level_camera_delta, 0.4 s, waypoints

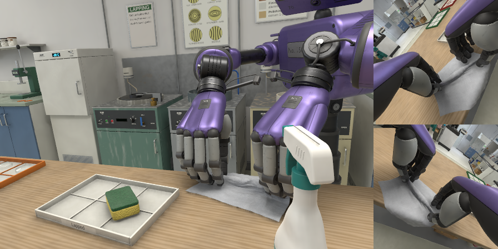R 70 346 712, 8 99 -6, -42 -2 -91, 31, tips 28 53 217, 37 111 219, 7 110 219, -22 112 213, -48 116 191. L 198 327 589, 1 100 0, 76 -1 64, 0, tips 26 -72 218, 37 -94 220, 7 -89 219, -22 -88 213, -49 -92 191. Camera 373, -2 26 97, 100 7 0

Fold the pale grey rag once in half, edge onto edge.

R466504507500500500503t497499501i500499500m499503502r500500500l500500500 L469500506500500501500t504462484i498522491m501510495r500500500l500500500
